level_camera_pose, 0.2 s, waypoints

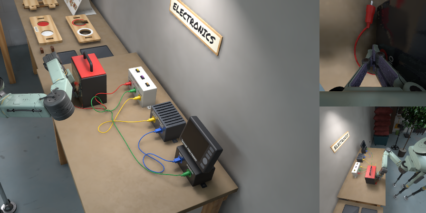R -347 1118 1331, 32 93 16, 84 -36 41, 0. Base. Camera 1146, 7 66 75, 100 -10 0
R413780583532593516584464541000 B500500500

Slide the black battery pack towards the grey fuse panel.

R418780585532593516584464541000
